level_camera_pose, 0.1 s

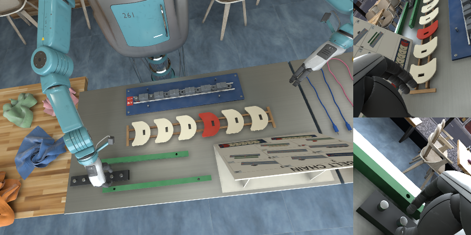R -338 693 31, 0 100 0, 10 0 -99, 14, tips 15 26 124, 15 68 125, 6 43 74. L 414 581 386, 0 100 0, 75 0 67, 56, tips 15 -11 124, 21 -82 126, 4 -83 125. Base. Camera 736, -9 93 37, 100 10 0
R415673258500600500510500401014t500500500i500500500m500500500 L604645346500600500575500567056t500500500i500500500m500500500 B500500500

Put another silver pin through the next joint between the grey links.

R416675257500600500510500401010t500503500i500495500
